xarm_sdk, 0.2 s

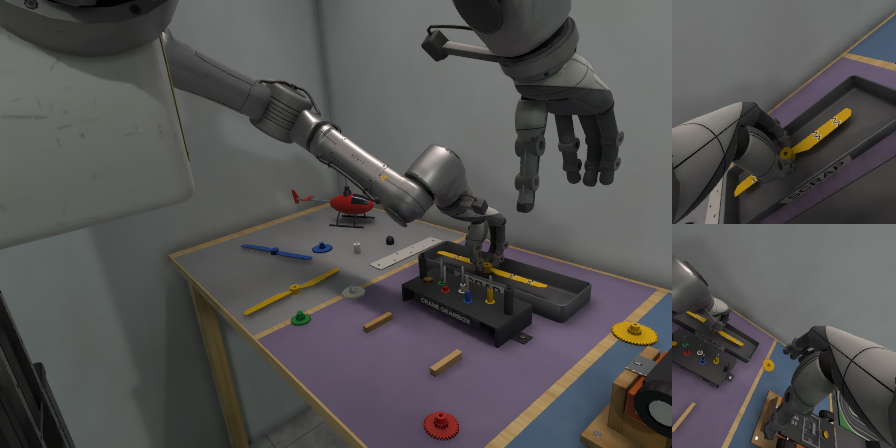R 482 -215 273, 0 0 -100, 100 0 0, 104, tips 9 -10 133, 25 112 135, 7 113 135, -11 113 131. L 653 10 38, 0 1 -100, -100 -1 0, 14, tips 16 -37 134, 25 -68 135, 7 -67 135, -11 -47 60. Base. Camera 37 -474 424, 49 80 -34, 83 -55 -12
right.set_servo_cartesian([482.5, -214.9, 272.9, -179.9, 0.0, 90.0])
right.set_gripper_position(850)
right.move_thumb(8.8, -10.0, 133.1)
right.move_index(24.9, 112.2, 134.9)
right.move_middle(6.5, 112.7, 135.3)
right.move_ring(-11.4, 113.1, 131.3)
left.set_servo_cartesian([653.4, 10.0, 38.0, 179.8, 0.3, -89.6])
left.set_gripper_position(117)
left.move_thumb(16.4, -37.2, 133.7)
left.move_index(25.2, -67.9, 135.1)
left.move_middle(6.7, -67.3, 135.1)
left.move_ring(-11.0, -46.6, 60.1)
base.move(0.0, 0.0, 0.0)

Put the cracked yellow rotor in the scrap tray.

right.set_servo_cartesian([482.9, -215.7, 272.5, -179.9, 0.0, 90.0])
left.set_servo_cartesian([653.7, 9.2, 24.7, 179.9, 0.3, -89.6])
left.set_gripper_position(4)
left.move_thumb(14.4, -47.2, 130.7)
left.move_index(24.6, -62.4, 133.9)
left.move_middle(7.2, -63.2, 133.6)
left.move_ring(-10.9, -46.3, 60.2)
base.move(0.0, 0.2, 0.0)
